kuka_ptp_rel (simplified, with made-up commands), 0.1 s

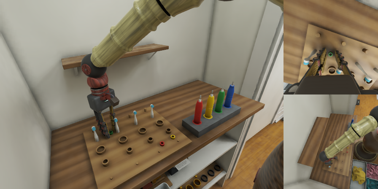R joints -28 39 21 64 0 56 18, 670 348 34, -1 0 -100, 18 -98 0, 33. Torso joints 183. Base. Camera 220 510 432, 70 -54 -47, -64 -76 -7

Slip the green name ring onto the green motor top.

GRIP(0.5)
